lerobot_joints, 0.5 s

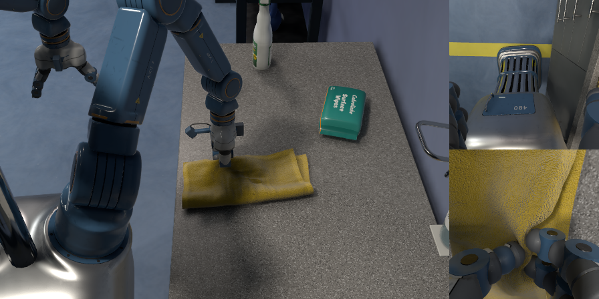R joints -2 36 -50 121 15 28 -52, 295 -412 58, -14 0 -99, 99 0 -14, 0, tips 0 -11 112, 16 11 114, -15 11 114. L joints -50 31 -13 104 -11 58 134, 373 -64 260, 0 0 -100, 0 -100 0, 115, tips 0 72 116, 15 -71 117, -15 -71 117. Torso joints 287. Camera -643 -330 1036, 70 -6 -71, -10 -100 -1
{"right_j1.pos": -1.8, "right_j2.pos": 36.2, "right_j3.pos": -50.2, "right_j4.pos": 120.7, "right_j5.pos": 14.7, "right_j6.pos": 27.8, "right_j7.pos": -51.7, "right_grip.pos": 0, "right_thumb_x.pos": 0.0, "right_thumb_y.pos": -10.8, "right_thumb_z.pos": 111.9, "right_index_x.pos": 15.6, "right_index_y.pos": 10.8, "right_index_z.pos": 113.7, "right_middle_x.pos": -15.2, "right_middle_y.pos": 10.6, "right_middle_z.pos": 114.3, "left_j1.pos": -49.5, "left_j2.pos": 31.5, "left_j3.pos": -13.1, "left_j4.pos": 104.2, "left_j5.pos": -10.6, "left_j6.pos": 57.9, "left_j7.pos": 134.2, "left_grip.pos": 100, "left_thumb_x.pos": 0.0, "left_thumb_y.pos": 72.0, "left_thumb_z.pos": 115.6, "left_index_x.pos": 15.2, "left_index_y.pos": -70.6, "left_index_z.pos": 117.3, "left_middle_x.pos": -15.2, "left_middle_y.pos": -70.6, "left_middle_z.pos": 117.3, "t1.pos": 287.4}

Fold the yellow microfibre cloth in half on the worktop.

{"right_j1.pos": -3.7, "right_j2.pos": 46.4, "right_j3.pos": -51.5, "right_j4.pos": 108.8, "right_j5.pos": 12.9, "right_j6.pos": 41.2, "right_j7.pos": -44.8, "right_grip.pos": 0, "right_thumb_x.pos": 0.0, "right_thumb_y.pos": -7.7, "right_thumb_z.pos": 110.5, "right_index_x.pos": 15.6, "right_index_y.pos": 9.7, "right_index_z.pos": 112.7, "right_middle_x.pos": -15.3, "right_middle_y.pos": 7.6, "right_middle_z.pos": 113.3, "left_j1.pos": -49.5, "left_j2.pos": 31.4, "left_j3.pos": -13.1, "left_j4.pos": 104.2, "left_j5.pos": -10.6, "left_j6.pos": 57.9, "left_j7.pos": 134.2, "left_grip.pos": 100, "left_thumb_x.pos": 0.0, "left_thumb_y.pos": 72.0, "left_thumb_z.pos": 115.6, "left_index_x.pos": 15.2, "left_index_y.pos": -70.6, "left_index_z.pos": 117.3, "left_middle_x.pos": -15.2, "left_middle_y.pos": -70.6, "left_middle_z.pos": 117.3, "t1.pos": 287.4}
